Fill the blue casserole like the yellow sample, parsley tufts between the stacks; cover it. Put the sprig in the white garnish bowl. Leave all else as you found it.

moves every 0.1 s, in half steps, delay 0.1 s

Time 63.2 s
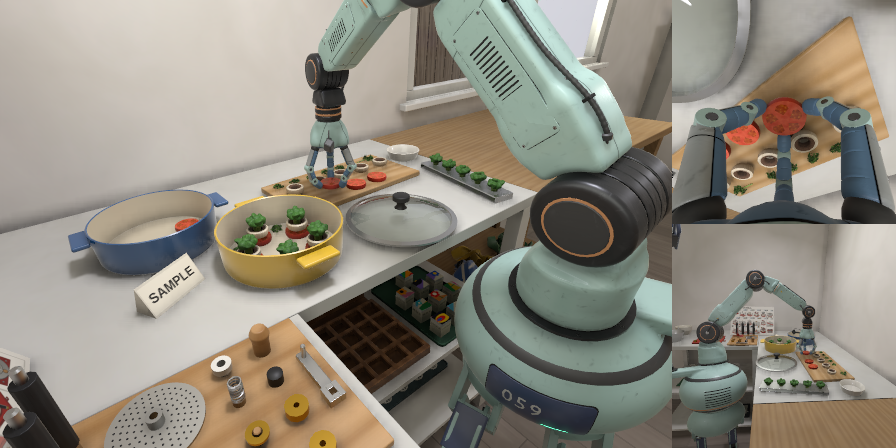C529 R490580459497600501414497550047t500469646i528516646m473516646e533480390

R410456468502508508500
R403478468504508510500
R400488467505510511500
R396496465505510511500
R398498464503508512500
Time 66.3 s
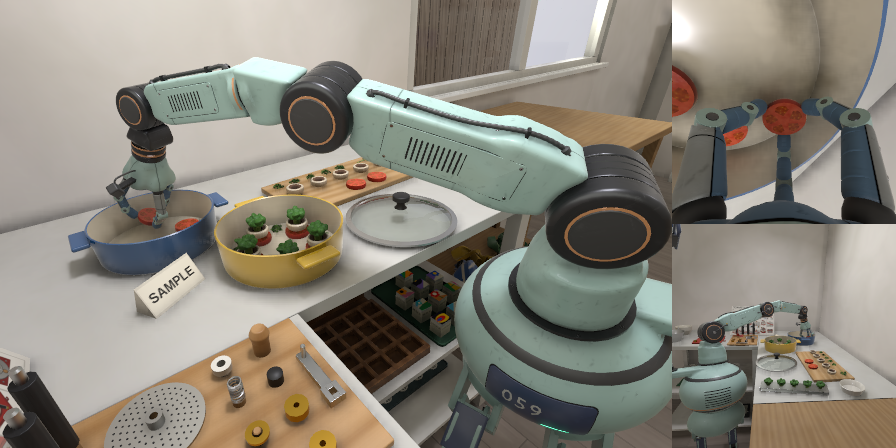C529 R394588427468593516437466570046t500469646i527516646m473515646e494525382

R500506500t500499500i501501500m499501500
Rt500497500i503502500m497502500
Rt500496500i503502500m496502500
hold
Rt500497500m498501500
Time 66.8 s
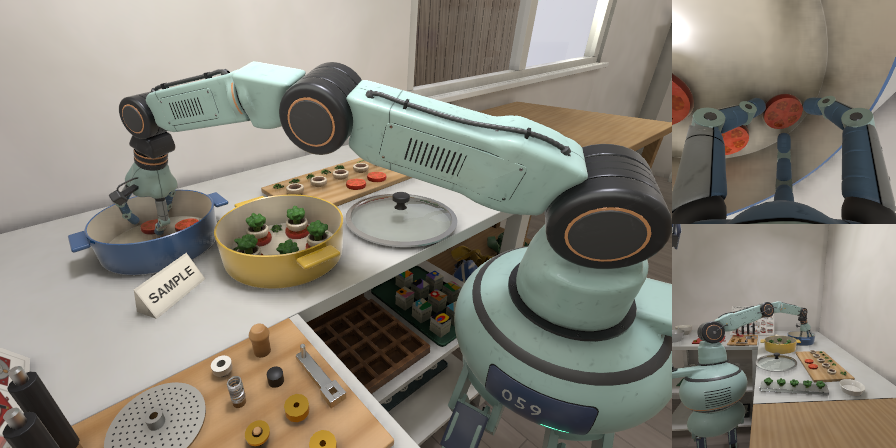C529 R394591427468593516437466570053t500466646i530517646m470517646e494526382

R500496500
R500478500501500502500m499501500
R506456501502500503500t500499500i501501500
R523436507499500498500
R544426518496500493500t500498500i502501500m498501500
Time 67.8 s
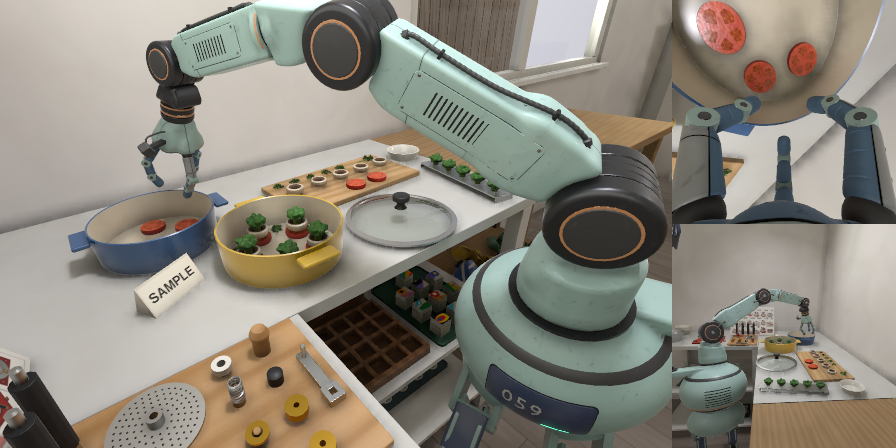C529 R414571434473595514436471571060t500462646i533519646m467519646e505502382

R598498538496502490500
R601498539496500490500
R598500538494500490500
R596502538494502490500
R596500538495502489500
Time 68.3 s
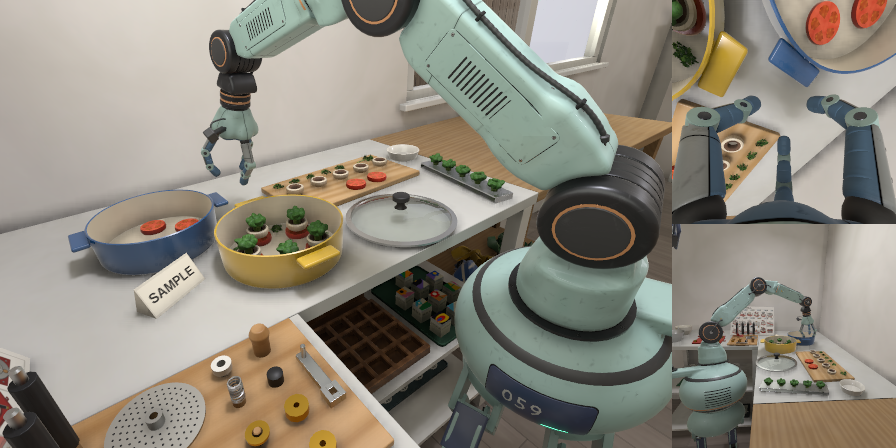C529 R442571445480598509434480572060t500462646i533519646m467519646e518489384

R598500538495502489500
R599500540495502489500
R597500539496500490500
R598500538496500490500
R597500537496502490500
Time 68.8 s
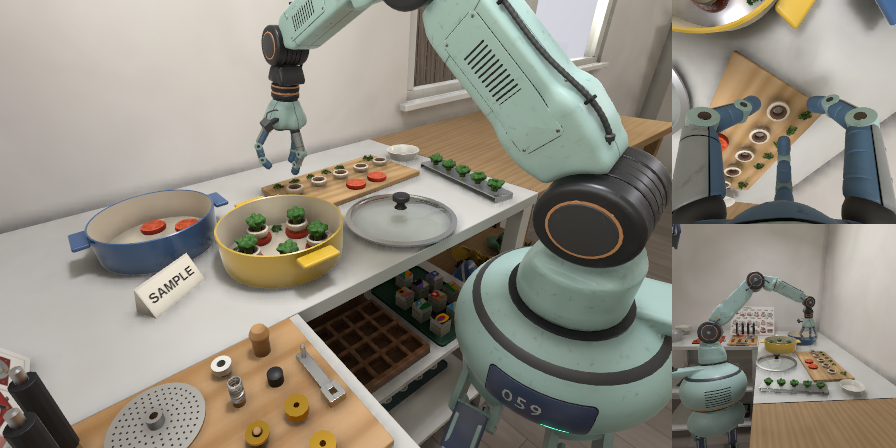C529 R472571457490599505433489574060t500462646i533519646m467519646e530481389

R596502538496502490500
R599506540495502491500
R597512537495500491500
R592524535498500492500
R580532531499500494500
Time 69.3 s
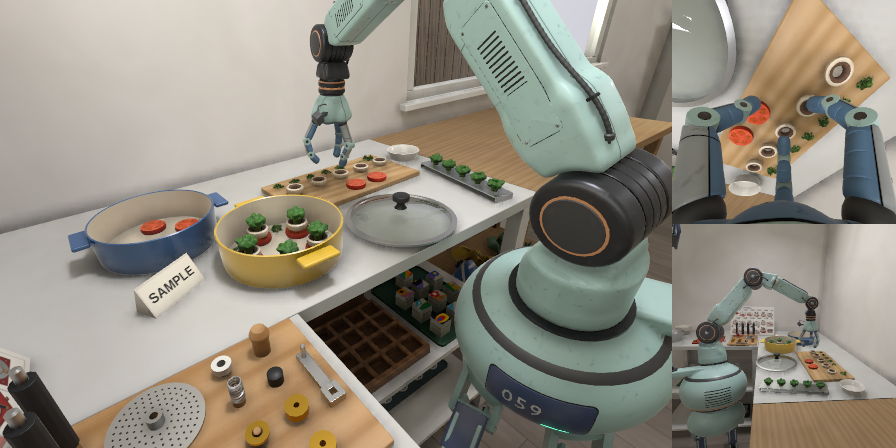C529 R497572466496600501434497575060t500462646i533519646m467519646e537480394

R553536521499500494500
R525536510
R509524504
hold
R500502500
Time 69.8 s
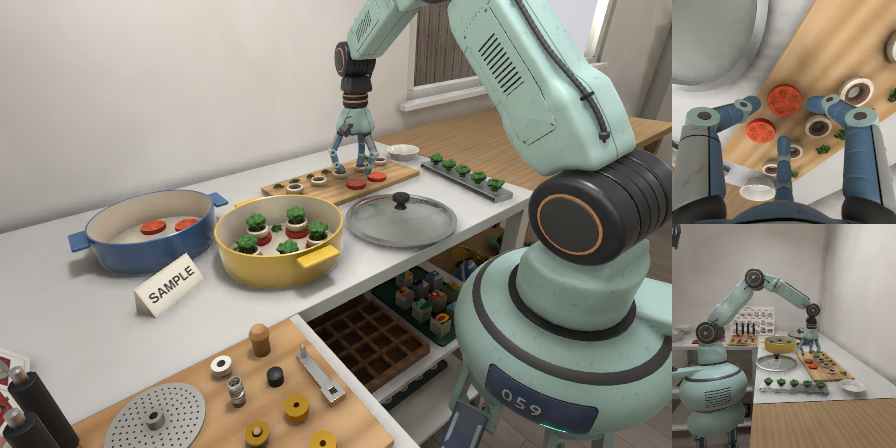C529 R509581471500600500434500575060t500462646i533519646m467519646e540481399

hold
hold
hold
hold
R497512499500502500500
R497526499
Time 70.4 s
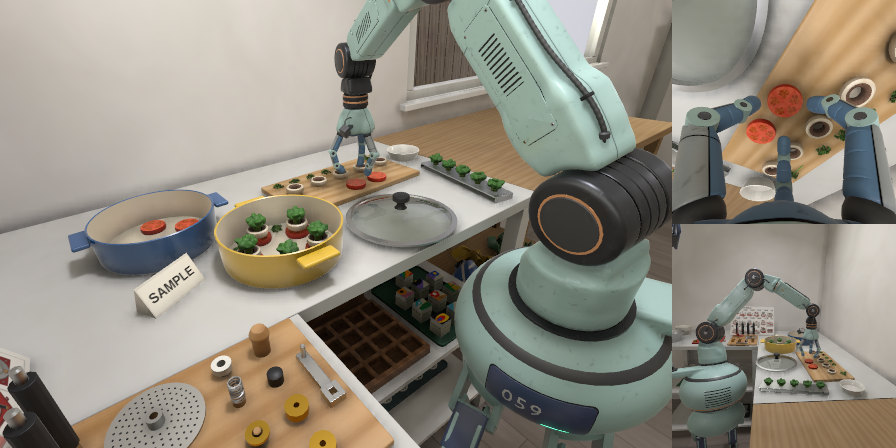C529 R509581471500600500434500575060t500462646i533519646m467519646e540481399

R497536499
R498538501t500505500i497498500m504498500
R500532500
R500522500t500505500i497498500
R500510500t500505500i497498500m504498500
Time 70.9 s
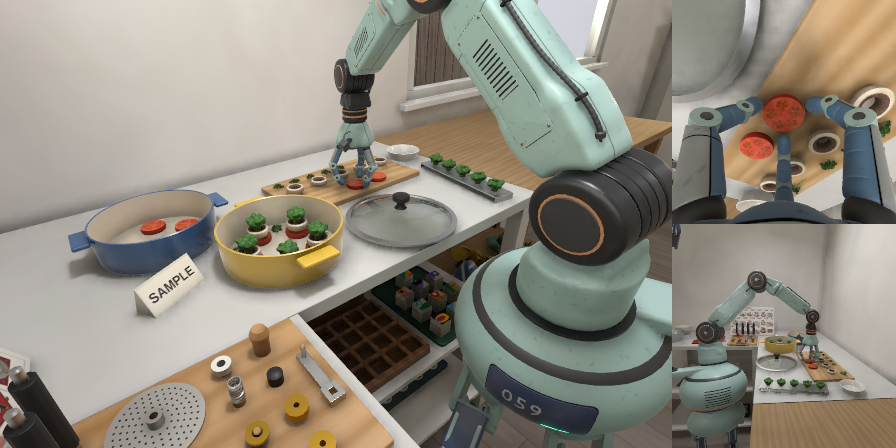C529 R509590471500600500434500575055t500465646i531518646m469518646e538484401

R500504500t500505500i497498500
Rt500499500m504498500
Rt500501500i499500500m501499500
Rt500505499i495497499m505496499
Rt500507498i494497498m506496498
R499500498m507496498
R497484499i494497498
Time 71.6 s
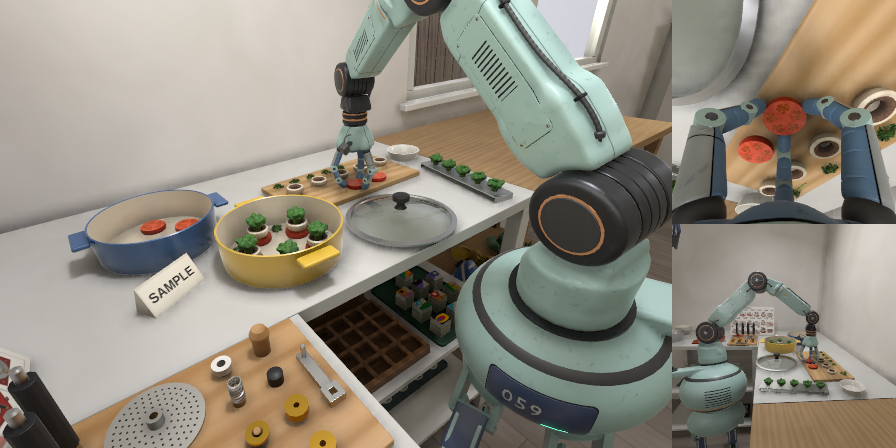C529 R509591471500600500434500575048t500468647i528516646m472516647e538485402

R493462497499500503500
R478440488500502504500
R459430478500504504500
R436440469499504506500
R421460459500504507500
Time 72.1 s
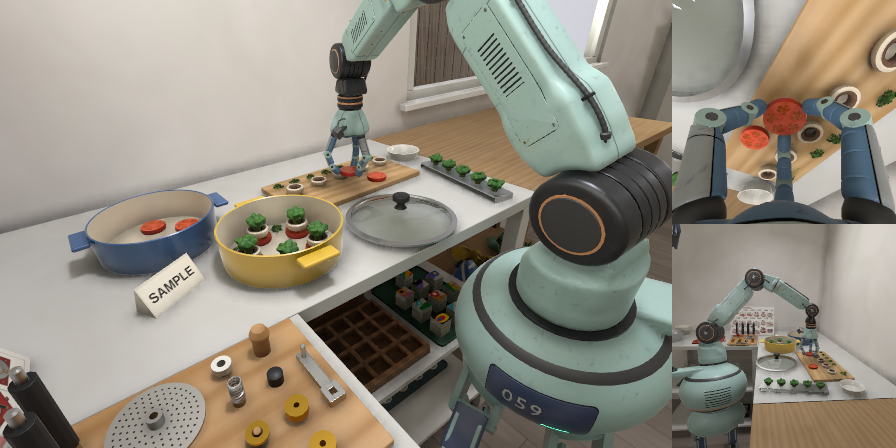C529 R504579469498600500436498576047t500469646i528516646m472516646e539481397

R413478454500504507500
R408486453498504508500
R408494453499504510500
R411498454499506510500
R408498453499506510500
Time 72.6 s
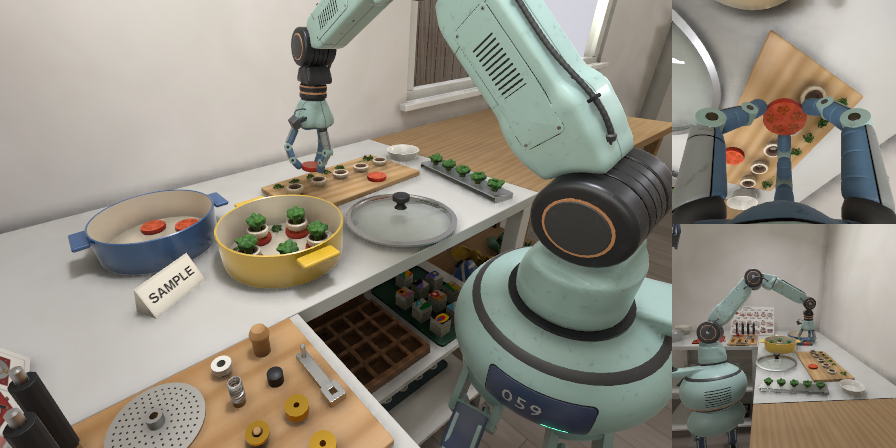C529 R480573456491600500439494579047t500469646i527516646m473516646e532480389

R411500454499504510500
R408500453500504512500
R408500453500506512500
R410500452499506510500
R410500452499506510500
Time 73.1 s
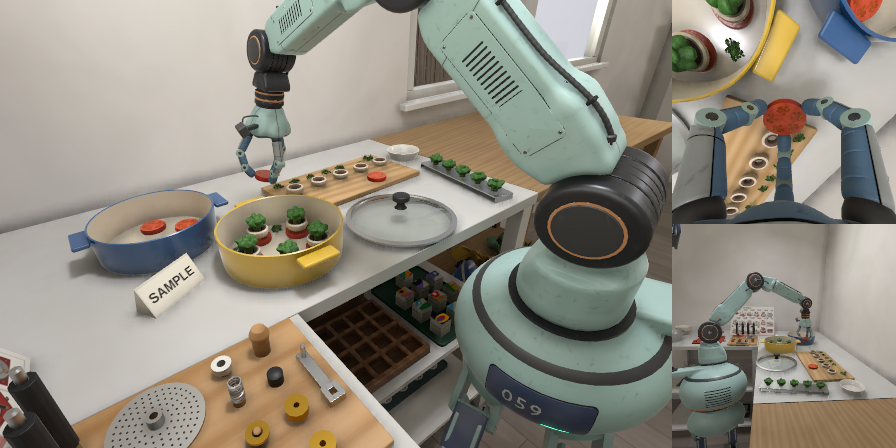C529 R452572442481598501445489583046t500470646i527516646m473516646e522485383

R411500454497504511500
R411500454497504511500
R408500453499506510500
R410500452499504510500
R407500451499504510500
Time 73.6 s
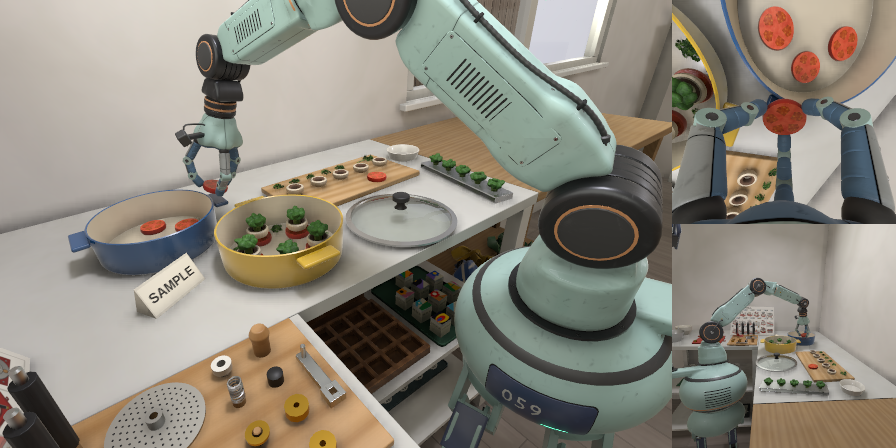C529 R429572430474597501450486585046t500470646i527516646m473516646e514491380

R411500454499504510500
R411500454499504510500
R411500454498504508500
R415502456498504508500
R423504463500502507500
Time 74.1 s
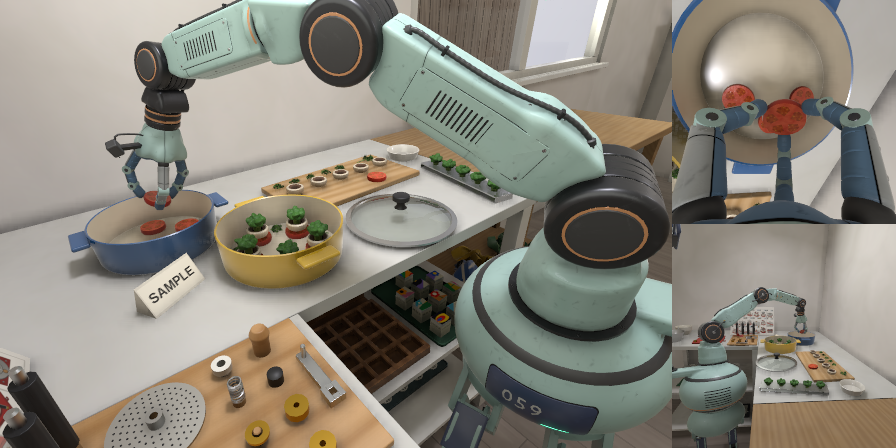C529 R404572416467594501454483587046t500470646i527516646m473516646e502505378

R446502472t500504499i495496499
R465502481499502503500
R482502490
R494504499499500503500
hold
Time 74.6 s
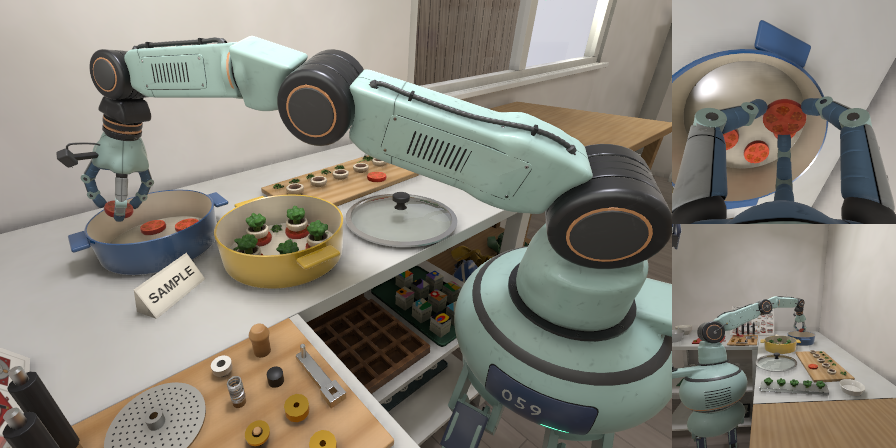C529 R390573409464593501457482588045t500470646i527515646m473516646e494521378

hold
hold
hold
hold
R497512502501500497500
R494528501
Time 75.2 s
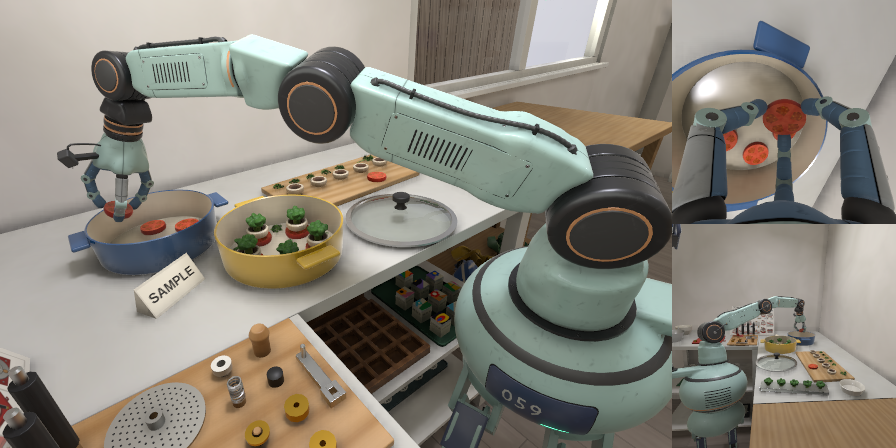C529 R390574409463593501457482588045t500470646i527515646m474516646e495520378

R493550500498498497500
R494560499498498497500
R496558500
R497546499
R500534500
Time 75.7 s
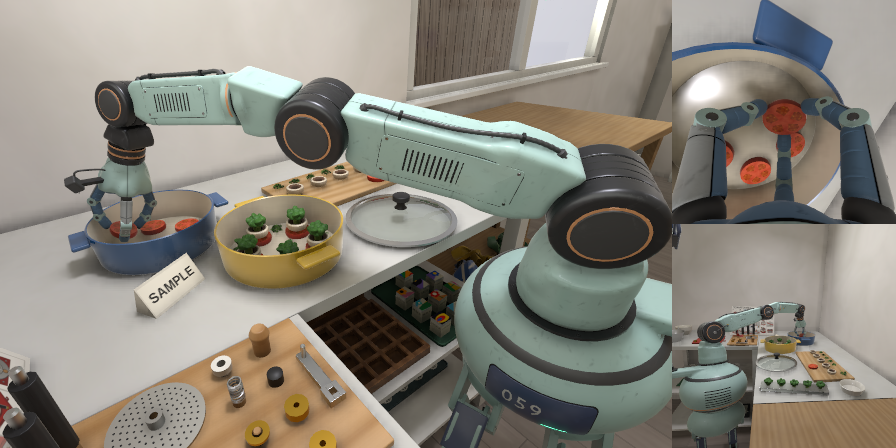C529 R389586410466594500455484588045t500470646i527515646m474516646e492530380

R500522500t500503500i496498499m504497499
R500510500t500501500i499499500m501499500
R500504500t500499500i501501500m499501500
Rt500497500i503502500m497502500
Rt500496500i504502500m496502500
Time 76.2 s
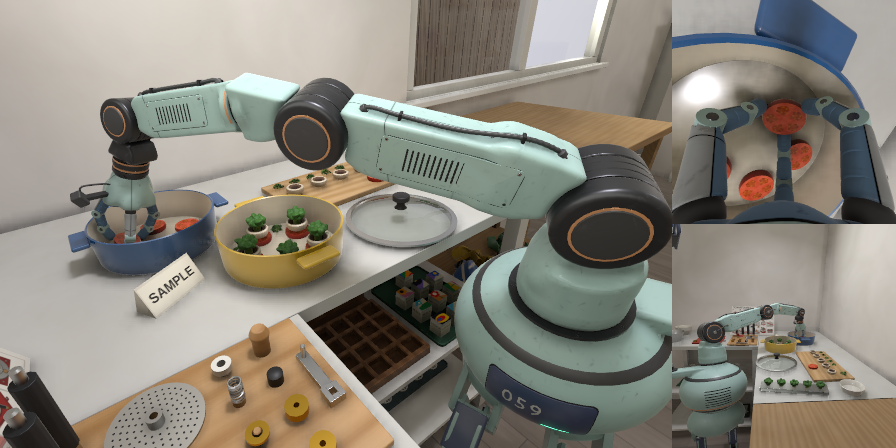C529 R389592409466594500455484588048t500468646i528516646m473516646e492530379

Rm497502500
Rt500497500i502501500m497501500
R500496500i501501500
R500478500501500502500
R506454501502502503500t500499500
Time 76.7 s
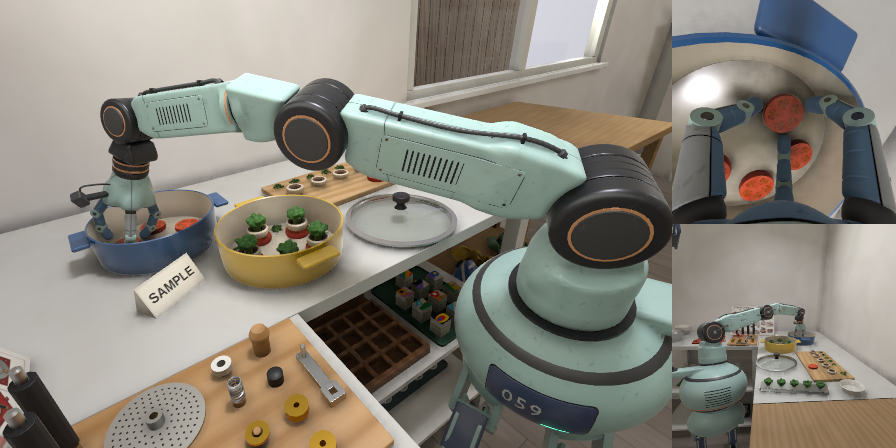C529 R389591409466594500455484588056t500464647i531518646m468518646e492529379

R523430511501504502500
R544420522498504497500t500498500i502501500m499501500
R569434535498504492500
R585454547495506489500m499501500
R593474549495506489500
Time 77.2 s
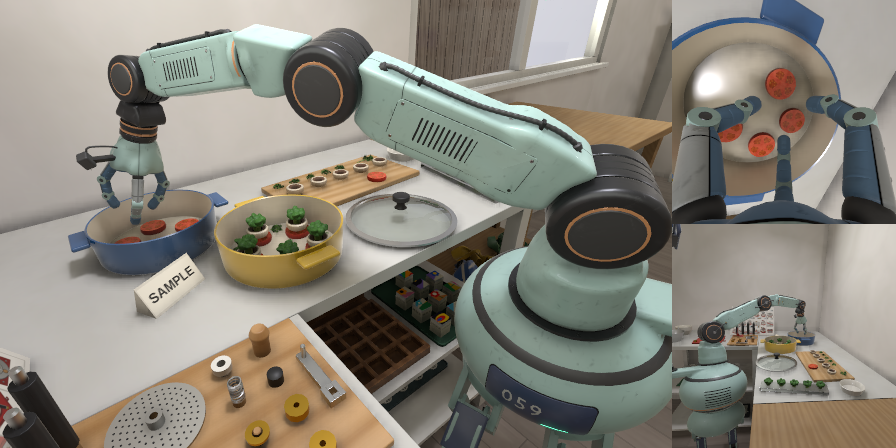C529 R398575415467594501458484589059t500462647i533518646m468519646e498512378

R595488552498506492500
R598496553499508491500
R600498552498508489500
R596500549498508492500
R595500552498508492500
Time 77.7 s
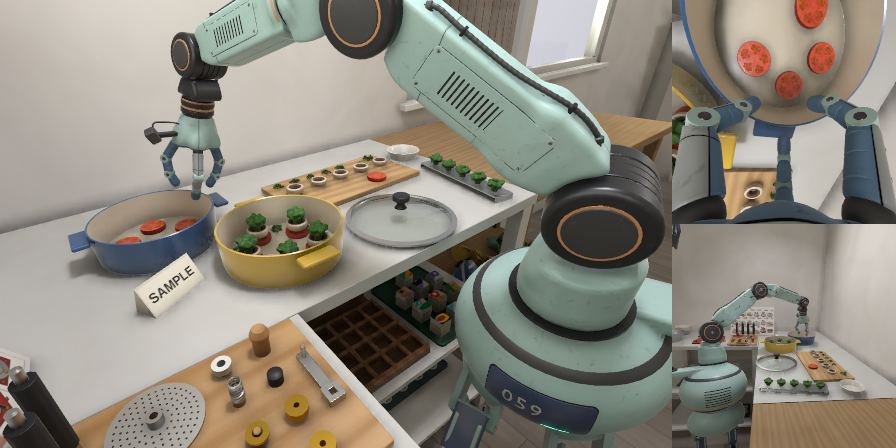C529 R427571430475597500464490593060t500462647i533519646m467519646e514491381

R595498552498508489500
R595500552498510489500
R598502553498510489500
R598500553499508491500
R598500553499508491500
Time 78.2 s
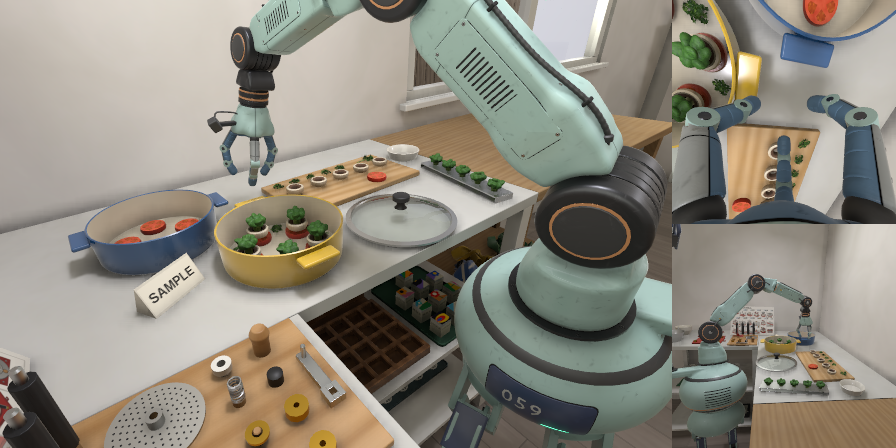C529 R451571443481598500470494595060t500462647i533519646m467519646e522485384

R598498553499510491500
R597500551498510489500
R597500551498508489500
R598500553499508491500
R597498551500508493500
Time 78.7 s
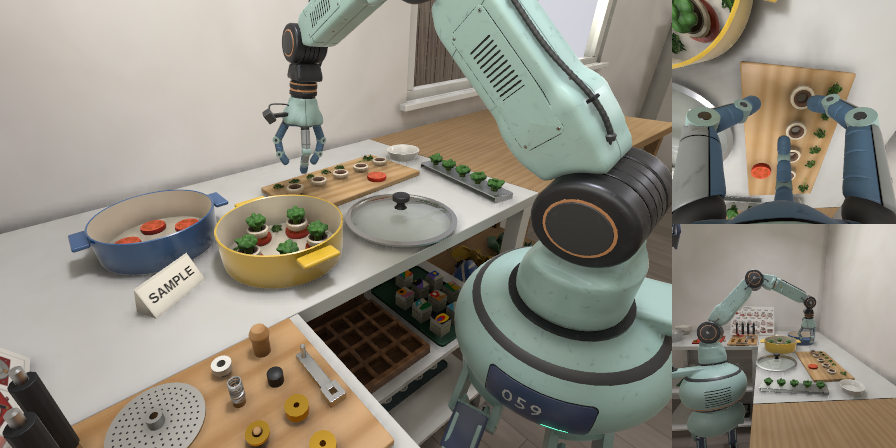C529 R481571459490599500479498598060t500462647i533519646m467519646e534480391

R597500551499508491500
R598502553499508491500
R595506552500508493500
R597512551500508493500
R591522550500506493500
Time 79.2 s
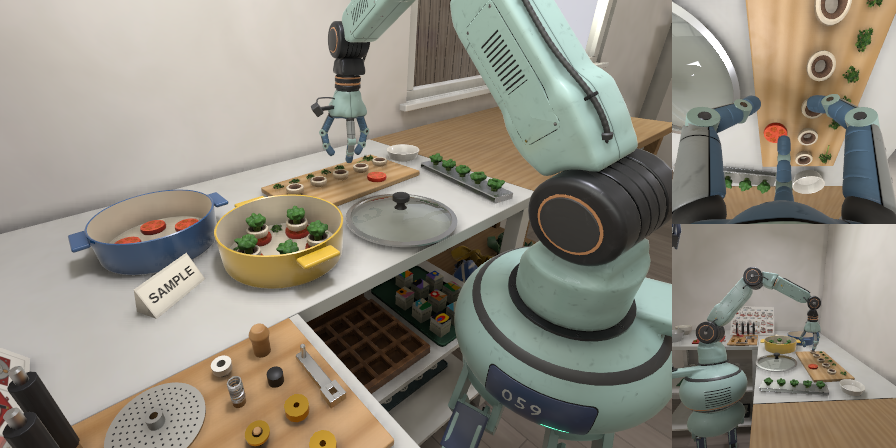C529 R508572474496600500486500599060t500462647i533519646m467519646e543480399

R581530544501504494500
R553536529501504494500
R524536513
R508524505
R503510501
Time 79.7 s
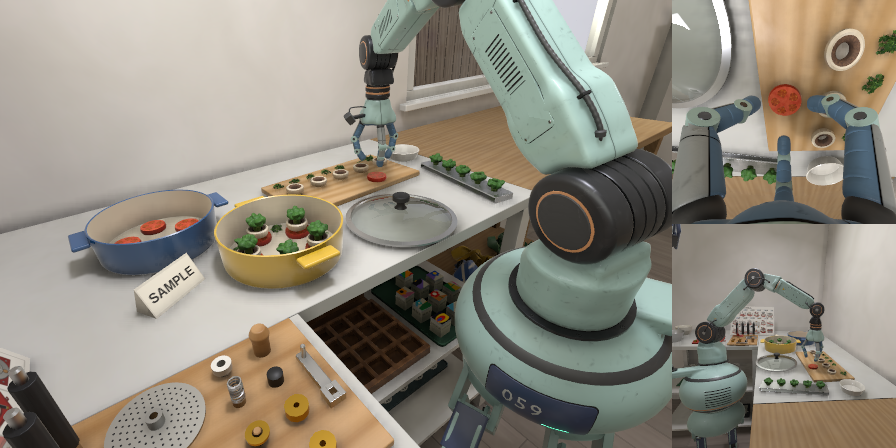C529 R523579482500600500489500599060t500462647i533519646m467519646e546483405

hold
R500500500
hold
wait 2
R498512501
R497526502
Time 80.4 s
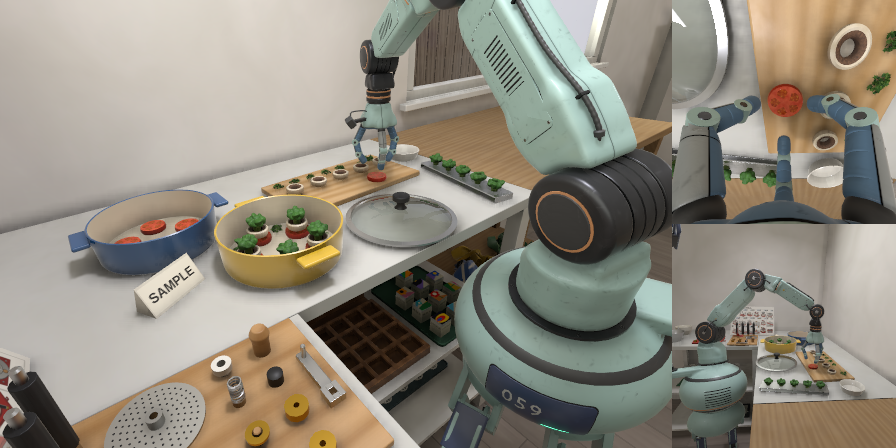C529 R524581482500600500489500599060t500462647i533519646m467519646e546483406

R498536501
R500540500t500505500i496498500m504498500
R500532500
R500522500t500505500i496498500m504498500
R500512500t500505500i496498500m504498500
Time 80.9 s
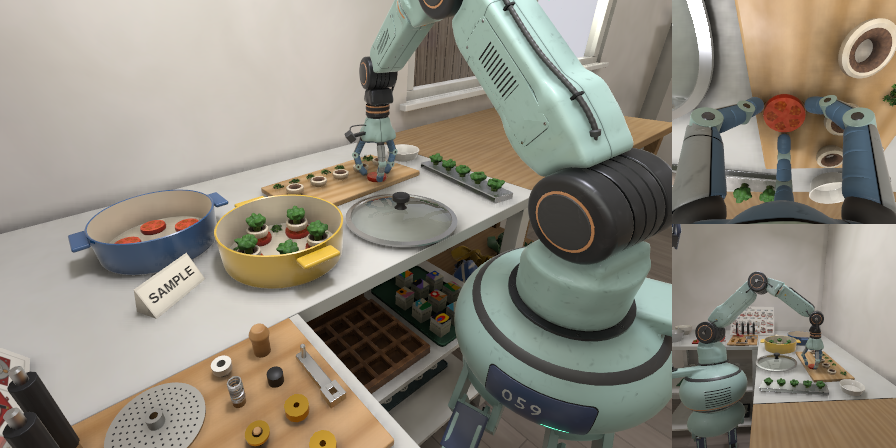C529 R524590482500600500489500599053t500466647i530517646m470517646e545486409

R500506500t500505500i496498500m504498500
Rt500501500i500501500m500499500
Rt500503499i496498499m504497499
Rt500505498i493496498m507495498
Rm507496498
R500498500500502500500t500506499i493496498m507496498
R499480498
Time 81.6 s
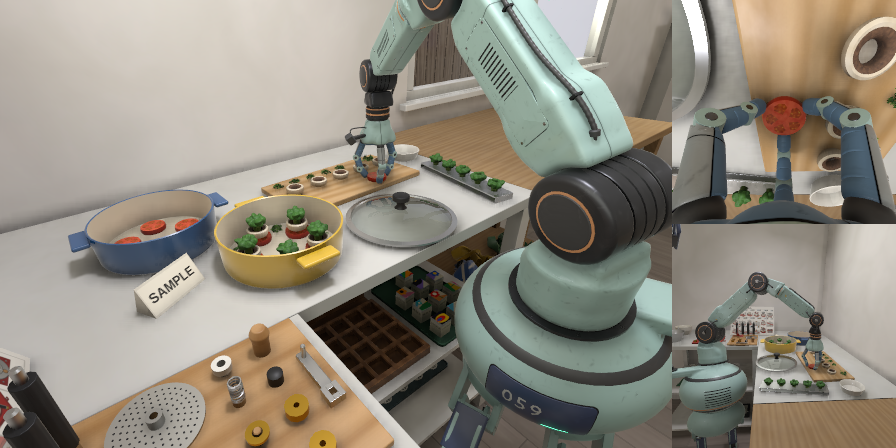C529 R524591482500600500490500599048t500469646i528516646m472516646e545486409

R492458495498504501500m507496498
R472438482499508503500
R450430468499512503500
R431444453497514502500
R417462445495518503500
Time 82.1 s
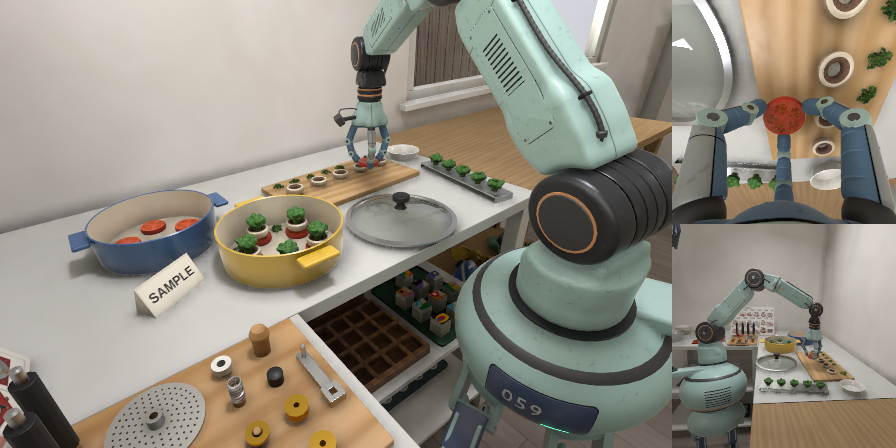C529 R516577477499600500497500600047t500469647i528516646m473516646e544482403

R410480440495518503500
R410492440495518503500
R410498440496520505500
R410500440496522505500
R409500439495522503500
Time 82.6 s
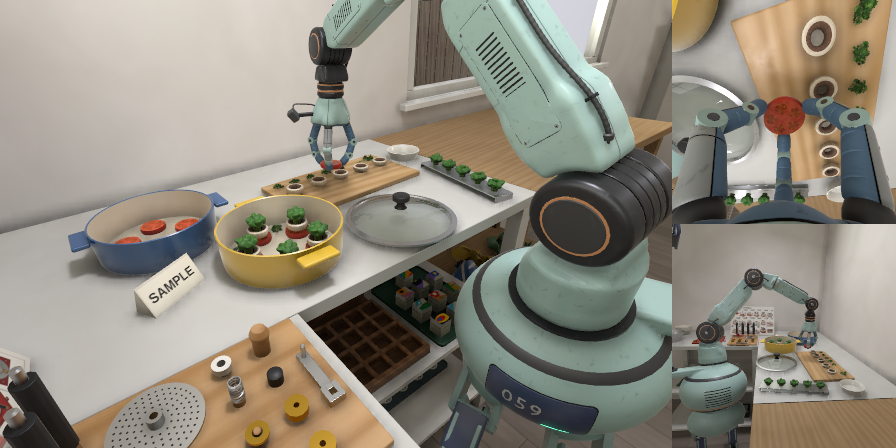C529 R491573460496600496516504599046t500470647i528516646m473516646e536480393

R407500440493522504500
R407500440493522504500
R409500439494522506500i494496498m507498498
R408500437493522504500
R409500439493522504500
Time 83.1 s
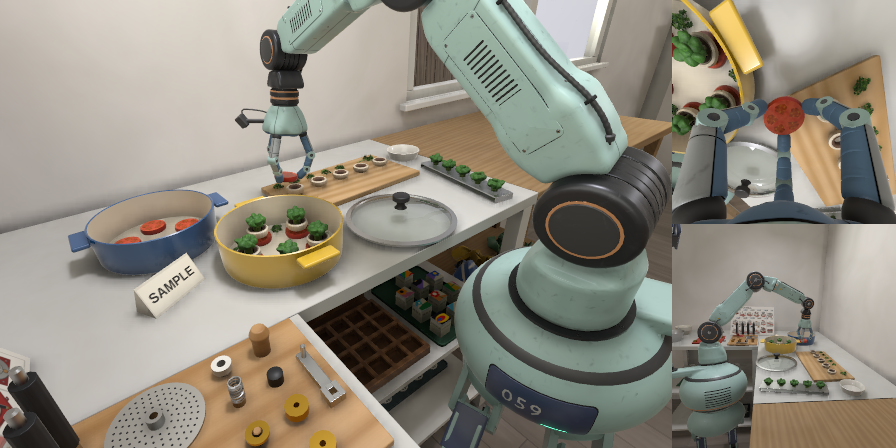C529 R465573443492599492536510593046t500470647i528515646m473516646e526483387

R410500440493522504500
R409500439495522503500
R410500440495520503500
R410500440493520504500
R410500440492520502500
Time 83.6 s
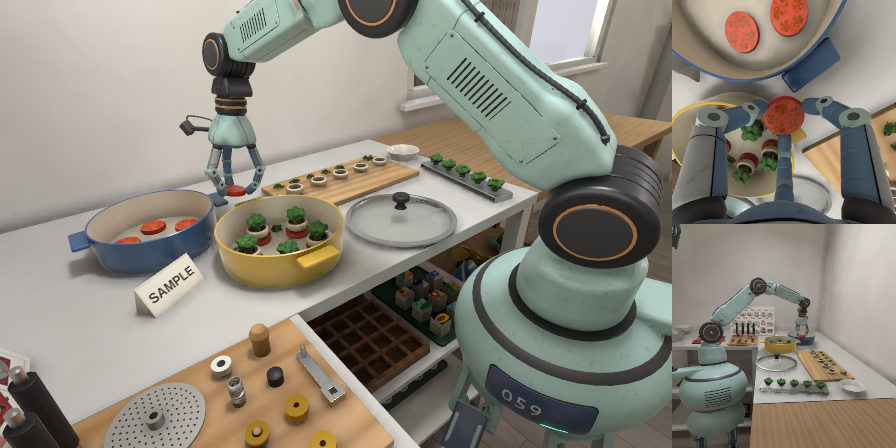C529 R440573426488599489554516583046t500470647i528515646m474516646e516490382

R407500440492520502500i493498498m506496498
R407500440495518503500
R410502440495516503500
R415502442495514503500
R422502449495512503500
